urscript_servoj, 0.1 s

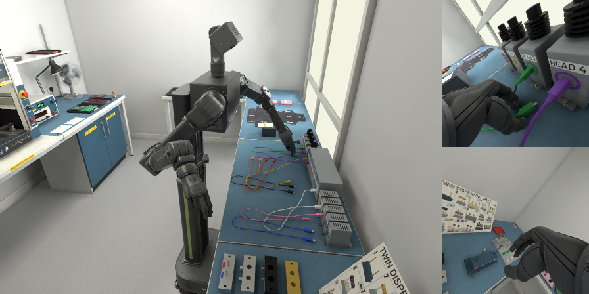R joints -45 21 84 132 52 -72 18, 182 -600 1161, 25 -17 -95, 60 -75 29, 25, tips 12 20 105, 20 58 105, 5 58 105, -8 33 55, -18 32 50. L joints 44 59 -96 81 22 -60 150, 429 466 815, 21 -3 -98, -12 -99 0, 23, tips 13 -21 104, 20 -57 105, 5 -57 105, -8 -33 55, -18 -33 50. Torso joints 883. Base. Camera 398 -1176 1698, -24 85 -46, 96 27 -1
servoj([-0.7862, 0.3711, 1.4580, 2.2966, 0.9034, -1.2508, 0.3061]) # right
rq_move(176) # right
set_thumb([0.012, 0.020, 0.105]) # right
set_index([0.020, 0.058, 0.105]) # right
set_middle([0.005, 0.058, 0.105]) # right
set_ring([-0.008, 0.033, 0.055]) # right
set_little([-0.018, 0.032, 0.050]) # right
servoj([0.7626, 1.0226, -1.6742, 1.4061, 0.3916, -1.0485, 2.6182]) # left
rq_move(183) # left
set_thumb([0.013, -0.021, 0.104]) # left
set_index([0.020, -0.057, 0.105]) # left
set_middle([0.005, -0.057, 0.105]) # left
set_ring([-0.008, -0.033, 0.055]) # left
set_little([-0.018, -0.033, 0.050]) # left
set_torso([0.883])
set_base([0.000, 0.000, 0.0000])

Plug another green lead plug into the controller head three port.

set_thumb([0.013, 0.020, 0.105]) # right
set_index([0.020, 0.059, 0.106]) # right
set_little([-0.018, 0.033, 0.050]) # right
servoj([0.7821, 1.0060, -1.6756, 1.3785, 0.4606, -1.0700, 2.5341]) # left
set_thumb([0.012, -0.021, 0.104]) # left
set_base([0.000, 0.000, 0.0001])
